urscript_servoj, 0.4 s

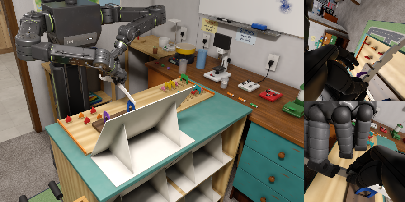R joints 86 28 -95 83 124 -59 -32, 488 4 177, -34 6 -94, 17 99 0, 0, tips 12 31 105, 21 44 106, 5 45 105, -9 36 47, -18 35 43. L joints 98 38 -101 116 91 -41 -29, 450 7 217, 34 -6 -94, 17 99 0, 35, tips 13 -15 104, 20 -63 105, 5 -63 105, -8 -34 56, -18 -33 50. Torso joints 738. Base. Camera 1406 -574 721, -65 57 -51, 64 77 4
servoj([1.5026, 0.4893, -1.6609, 1.4404, 2.1634, -1.0224, -0.5503]) # right
rq_move(254) # right
set_thumb([0.012, 0.031, 0.105]) # right
set_index([0.021, 0.044, 0.106]) # right
set_middle([0.005, 0.045, 0.105]) # right
set_ring([-0.009, 0.036, 0.047]) # right
set_little([-0.018, 0.035, 0.043]) # right
servoj([1.7045, 0.6707, -1.7618, 2.0243, 1.5940, -0.7118, -0.5089]) # left
rq_move(144) # left
set_thumb([0.013, -0.015, 0.104]) # left
set_index([0.020, -0.063, 0.105]) # left
set_middle([0.005, -0.063, 0.105]) # left
set_ring([-0.008, -0.034, 0.056]) # left
set_little([-0.018, -0.033, 0.050]) # left
set_torso([0.738])
set_base([0.000, 0.000, 0.0000])

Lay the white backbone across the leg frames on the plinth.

servoj([1.5023, 0.4881, -1.6609, 1.4371, 2.1632, -1.0246, -0.5524]) # right
set_thumb([0.014, 0.044, 0.100]) # right
set_index([0.018, 0.036, 0.103]) # right
set_middle([0.004, 0.040, 0.102]) # right
set_ring([-0.009, 0.036, 0.046]) # right
servoj([1.6935, 0.6678, -1.7769, 2.0319, 1.5394, -0.6914, -0.4568]) # left
rq_move(147) # left
set_thumb([0.013, -0.016, 0.105]) # left
set_index([0.020, -0.062, 0.105]) # left
set_middle([0.005, -0.062, 0.105]) # left
set_base([0.000, 0.000, -0.0001])
